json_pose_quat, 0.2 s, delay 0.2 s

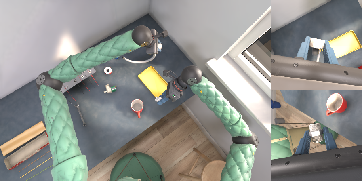R 583 69 292, -50 42 -76, 84 3 -54, 32. L 862 163 322, 41 -37 -83, -90 -31 -30, 32. Base. Camera 349 121 1125, 28 10 -96, 32 -95 0
{"right": {"position": [0.583, 0.069, 0.292], "rotation": [0.347, -0.694, -0.630, 0.046], "gripper": 0.032}, "left": {"position": [0.862, 0.163, 0.322], "rotation": [0.022, 0.755, -0.589, 0.287], "gripper": 0.032}, "base": [0.000, 0.000, 0.000]}

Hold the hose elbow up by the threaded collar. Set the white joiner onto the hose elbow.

{"right": {"position": [0.643, 0.043, 0.326], "rotation": [0.389, -0.716, -0.574, 0.083], "gripper": 0.000}, "left": {"position": [0.768, 0.171, 0.339], "rotation": [-0.007, 0.650, -0.690, 0.318], "gripper": 0.000}}
